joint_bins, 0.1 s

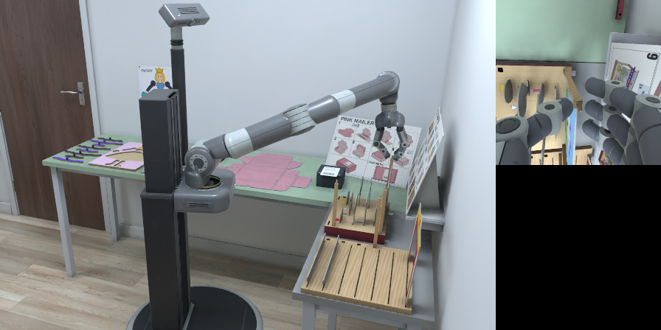R joints 7 64 78 40 -111 118 7, 794 170 259, 16 -4 -99, 96 -24 16, 14, tips 0 -19 175, 30 16 178, 0 18 179, -30 17 178. Torso joints 646. Base. Camera 380 -1638 858, -9 93 -35, 100 9 0

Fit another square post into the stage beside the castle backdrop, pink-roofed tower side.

127 129 127 125 128 128 126 24 128 128 128 128 128 128 128 128 128 128 128 128 128 128 128 128
